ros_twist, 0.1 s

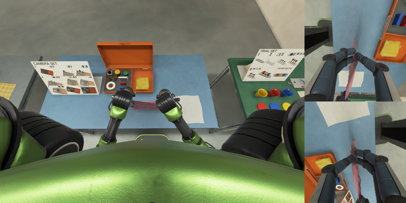R 348 -69 240, 3 0 -100, -100 9 -3, 0, tips 0 -7 143, 12 7 145, -12 6 145. L 363 138 241, 3 -1 -100, 100 5 3, 0, tips 0 7 143, 12 -7 145, -12 -7 145. Base. Head 0 69. Camera 87 0 953, 36 0 -93, 0 -100 0

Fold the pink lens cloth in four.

right_twist: {linear: {x: 0.000, y: 0.000, z: 0.000}, angular: {x: 0.00, y: 0.00, z: 0.00}}
right_gripper: {position: 0.000}
right_thumb: {thumb_x: 0.000, thumb_y: 0.000, thumb_z: 0.000}
right_index: {index_x: 0.000, index_y: 0.000, index_z: 0.000}
right_middle: {middle_x: 0.000, middle_y: 0.000, middle_z: 0.000}
left_twist: {linear: {x: 0.000, y: 0.000, z: 0.000}, angular: {x: 0.00, y: 0.00, z: 0.00}}
left_gripper: {position: 0.000}
left_thumb: {thumb_x: 0.000, thumb_y: 0.000, thumb_z: 0.000}
left_index: {index_x: 0.000, index_y: 0.000, index_z: 0.000}
left_middle: {middle_x: 0.000, middle_y: 0.000, middle_z: 0.000}
cmd_vel: {linear: {x: 0.000, y: 0.000}, angular: {z: 0.00}}
head: {pan: 0.00, tilt: 0.00}
